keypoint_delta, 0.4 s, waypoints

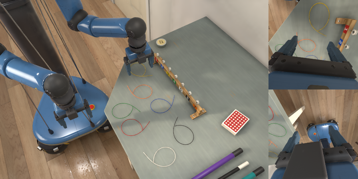R -286 789 419, 0 100 0, -92 0 -40, 94. L -39 788 658, 0 100 0, 93 0 36, 94. Camera 1676, -7 82 57, 100 8 0

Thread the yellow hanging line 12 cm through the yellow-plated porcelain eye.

R500500500 L500517509452500442547500558
